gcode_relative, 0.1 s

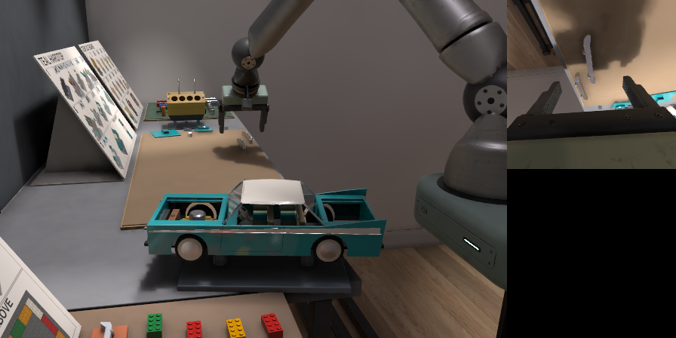R 402 -503 63, 0 -49 -87, 100 -1 0, 97. Base. Camera 581 687 323, -17 -94 -30, -98 17 0

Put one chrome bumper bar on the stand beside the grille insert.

G91 G1 X-0.5 Y-0.1 Z-0.3
